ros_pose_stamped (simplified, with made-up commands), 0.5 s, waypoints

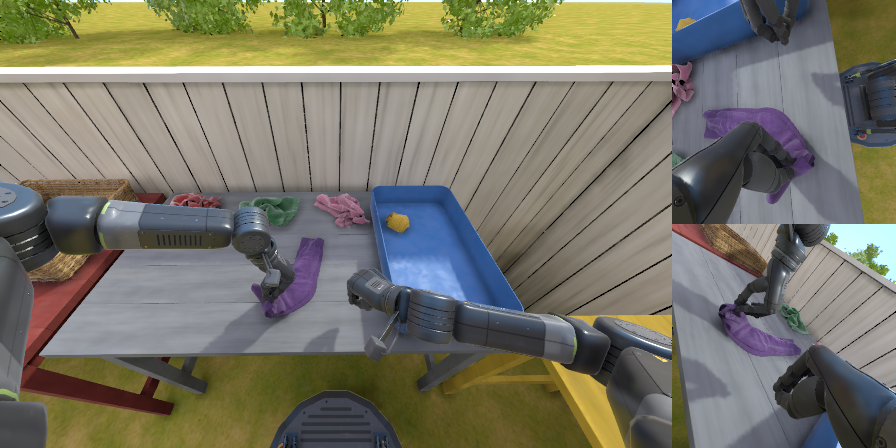R 350 -46 861, 19 16 -97, 75 62 24, 0, tips 14 40 123, 22 48 125, 5 49 124, -13 51 122, -28 53 109. L 365 169 851, -28 46 -84, -42 73 54, 0, tips 14 -37 125, 22 -51 126, 2 -49 126, -13 -47 121, -27 -49 109. Base. Head 0 43. Camera 94 0 1386, 70 0 -71, 0 -100 0
right_pose: {position: {x: 0.3501, y: -0.0464, z: 0.8608}, orientation: {x: 0.422, y: 0.898, z: 0.111, w: 0.052}}
right_gripper: {position: 0.0000}
right_thumb: {thumb_x: 0.0138, thumb_y: 0.0397, thumb_z: 0.1231}
right_index: {index_x: 0.0218, index_y: 0.0484, index_z: 0.1250}
right_middle: {middle_x: 0.0046, middle_y: 0.0494, middle_z: 0.1244}
right_ring: {ring_x: -0.0127, ring_y: 0.0510, ring_z: 0.1216}
right_little: {little_x: -0.0277, little_y: 0.0530, little_z: 0.1091}
left_pose: {position: {x: 0.3650, y: 0.1690, z: 0.8511}, orientation: {x: 0.251, y: -0.926, z: -0.270, w: 0.079}}
left_gripper: {position: 0.0000}
left_thumb: {thumb_x: 0.0144, thumb_y: -0.0370, thumb_z: 0.1248}
left_index: {index_x: 0.0216, index_y: -0.0505, index_z: 0.1257}
left_middle: {middle_x: 0.0016, middle_y: -0.0493, middle_z: 0.1261}
left_ring: {ring_x: -0.0130, ring_y: -0.0471, ring_z: 0.1213}
left_little: {little_x: -0.0273, little_y: -0.0489, little_z: 0.1091}
base: {forward: 0.0000, left: 0.0000, turn_left: 0.000}
head: {pan: 0.000, tilt: 0.750}

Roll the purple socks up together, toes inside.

right_pose: {position: {x: 0.3505, y: -0.0468, z: 0.8606}, orientation: {x: 0.422, y: 0.898, z: 0.111, w: 0.051}}
right_thumb: {thumb_x: 0.0141, thumb_y: 0.0431, thumb_z: 0.1220}
right_index: {index_x: 0.0220, index_y: 0.0498, index_z: 0.1250}
right_ring: {ring_x: -0.0127, ring_y: 0.0504, ring_z: 0.1216}
right_little: {little_x: -0.0277, little_y: 0.0535, little_z: 0.1091}
left_pose: {position: {x: 0.3702, y: 0.1645, z: 0.8439}, orientation: {x: 0.258, y: -0.888, z: -0.360, w: 0.122}}
left_thumb: {thumb_x: 0.0196, thumb_y: -0.0743, thumb_z: 0.1059}
left_index: {index_x: 0.0186, index_y: -0.0294, index_z: 0.1160}
left_middle: {middle_x: 0.0046, middle_y: -0.0383, middle_z: 0.1200}
left_ring: {ring_x: -0.0130, ring_y: -0.0470, ring_z: 0.1213}
left_little: {little_x: -0.0280, little_y: -0.0495, little_z: 0.1090}
base: {forward: 0.0000, left: 0.0001, turn_left: 0.000}
